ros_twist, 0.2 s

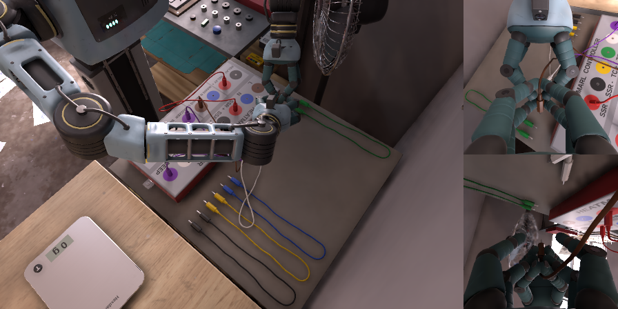R 502 108 130, -30 81 -51, -89 -42 -15, 44, tips 19 -30 131, 19 30 131, -19 10 127, -19 -12 127. L 493 118 146, 37 -49 -79, -89 -42 -15, 0, tips 19 3 132, 19 -7 132, -19 -12 131, -19 11 131. Base. Camera 745 -328 751, -34 35 -87, 77 64 -4

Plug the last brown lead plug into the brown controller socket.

right_twist: {linear: {x: 0.000, y: 0.000, z: 0.000}, angular: {x: 0.00, y: 0.00, z: 0.00}}
right_gripper: {position: 0.043}
right_thumb: {thumb_x: 0.000, thumb_y: 0.000, thumb_z: 0.000}
right_index: {index_x: 0.000, index_y: 0.000, index_z: 0.000}
right_middle: {middle_x: 0.000, middle_y: -0.002, middle_z: -0.007}
right_ring: {ring_x: 0.000, ring_y: 0.000, ring_z: 0.000}
left_twist: {linear: {x: 0.000, y: 0.000, z: 0.000}, angular: {x: 0.00, y: 0.00, z: 0.00}}
left_gripper: {position: 0.001}
left_thumb: {thumb_x: 0.000, thumb_y: 0.000, thumb_z: 0.000}
left_index: {index_x: 0.000, index_y: 0.000, index_z: 0.000}
left_middle: {middle_x: 0.000, middle_y: 0.000, middle_z: 0.000}
left_ring: {ring_x: 0.000, ring_y: 0.000, ring_z: 0.000}
cmd_vel: {linear: {x: 0.000, y: 0.000}, angular: {z: 0.00}}
